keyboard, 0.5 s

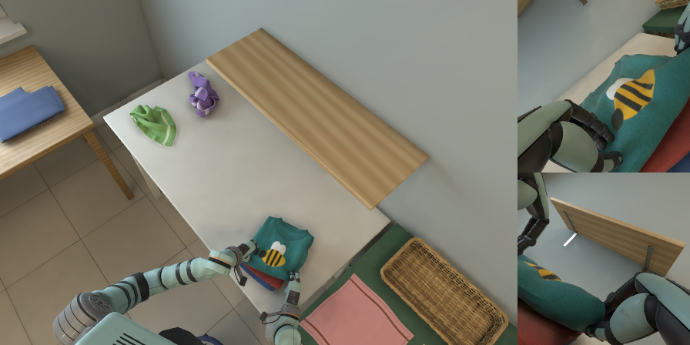R 120 1207 323, 12 64 76, 28 -76 60, 0, tips 13 29 105, 19 40 105, 6 39 106. L -19 1213 390, 15 99 2, -57 11 -81, 13, tips 14 -27 104, 18 -53 106, 3 -53 104. Base. Camera 1276, 0 86 51, 100 0 0

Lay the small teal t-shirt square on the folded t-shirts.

R> a5 f2 s1 k2 e1 j1 L> a2 w1 e1 z5 thumb -2 1 1 middle 1 0 1
